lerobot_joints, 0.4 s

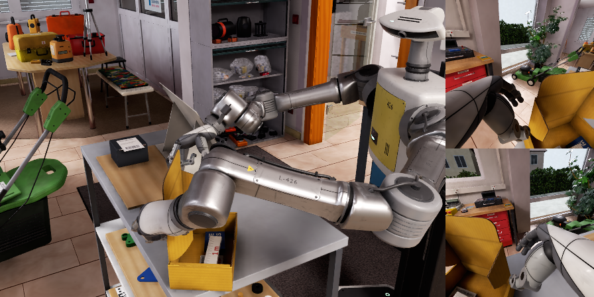R joints 72 24 -59 97 37 -68 105, 704 156 173, 7 62 -78, 99 -11 0, 51, tips 13 17 134, 25 84 136, 7 84 135, -11 43 72. L joints 59 72 -40 72 113 -63 13, 732 446 188, -7 -61 -79, -99 11 0, 51, tips 13 -17 134, 25 -84 135, 7 -84 135, -11 -43 72. Torso joints 665. Base. Camera 624 1208 692, -2 -92 -39, -100 3 -2
{"right_j1.pos": 71.7, "right_j2.pos": 24.4, "right_j3.pos": -58.9, "right_j4.pos": 97.4, "right_j5.pos": 37.1, "right_j6.pos": -67.9, "right_j7.pos": 105.3, "right_grip.pos": 50, "right_thumb_x.pos": 13.1, "right_thumb_y.pos": 16.9, "right_thumb_z.pos": 134.0, "right_index_x.pos": 25.4, "right_index_y.pos": 84.4, "right_index_z.pos": 135.7, "right_middle_x.pos": 6.6, "right_middle_y.pos": 84.5, "right_middle_z.pos": 135.3, "right_ring_x.pos": -10.8, "right_ring_y.pos": 43.5, "right_ring_z.pos": 71.6, "left_j1.pos": 59.4, "left_j2.pos": 71.9, "left_j3.pos": -39.8, "left_j4.pos": 71.8, "left_j5.pos": 112.6, "left_j6.pos": -62.8, "left_j7.pos": 13.3, "left_grip.pos": 49, "left_thumb_x.pos": 13.2, "left_thumb_y.pos": -17.4, "left_thumb_z.pos": 133.6, "left_index_x.pos": 25.4, "left_index_y.pos": -84.3, "left_index_z.pos": 135.0, "left_middle_x.pos": 6.6, "left_middle_y.pos": -84.4, "left_middle_z.pos": 135.0, "left_ring_x.pos": -10.7, "left_ring_y.pos": -43.4, "left_ring_z.pos": 71.6, "t1.pos": 665.3, "forward.pos": 0.0, "left.pos": 0.0, "turn_left.pos": 0.0}

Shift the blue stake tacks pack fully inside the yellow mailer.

{"right_j1.pos": 71.7, "right_j2.pos": 24.6, "right_j3.pos": -58.8, "right_j4.pos": 97.7, "right_j5.pos": 37.1, "right_j6.pos": -68.0, "right_j7.pos": 105.3, "right_grip.pos": 50, "right_thumb_x.pos": 13.0, "right_thumb_y.pos": 16.7, "right_thumb_z.pos": 133.9, "right_index_x.pos": 25.4, "right_index_y.pos": 84.3, "right_index_z.pos": 135.6, "right_middle_x.pos": 6.6, "right_middle_y.pos": 84.4, "right_middle_z.pos": 135.3, "right_ring_x.pos": -10.8, "right_ring_y.pos": 43.5, "right_ring_z.pos": 71.7, "left_j1.pos": 58.0, "left_j2.pos": 86.1, "left_j3.pos": -42.3, "left_j4.pos": 98.9, "left_j5.pos": 104.9, "left_j6.pos": -57.8, "left_j7.pos": 29.7, "left_grip.pos": 55, "left_thumb_x.pos": 12.4, "left_thumb_y.pos": -13.9, "left_thumb_z.pos": 133.6, "left_index_x.pos": 25.4, "left_index_y.pos": -87.9, "left_index_z.pos": 135.0, "left_middle_x.pos": 6.6, "left_middle_y.pos": -88.1, "left_middle_z.pos": 135.0, "left_ring_x.pos": -10.7, "left_ring_y.pos": -43.8, "left_ring_z.pos": 71.4, "t1.pos": 664.9, "forward.pos": 0.3, "left.pos": -0.1, "turn_left.pos": 0.1}
